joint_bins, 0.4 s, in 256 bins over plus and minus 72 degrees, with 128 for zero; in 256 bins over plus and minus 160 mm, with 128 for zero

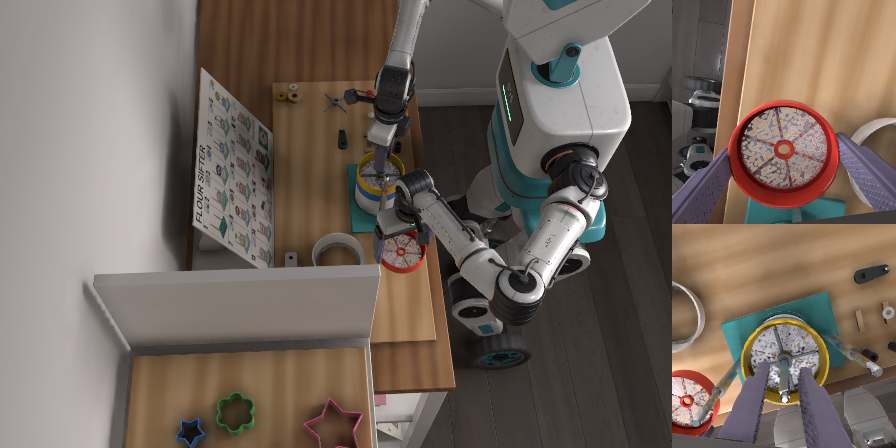R joints 123 1 -110 85 -54 77 -82, 414 49 183, 0 0 -100, -42 -91 0, 31. L joints 108 57 -108 123 97 -82 -7, 377 230 87, 0 0 -100, 95 32 0, 108. Torso joints 327. Base. Camera 602 1020 1569, -5 -50 -86, -100 5 2

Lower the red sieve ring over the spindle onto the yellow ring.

137 129 137 115 136 146 121 82 144 125 141 120 149 109 119 196 128 128 128 128
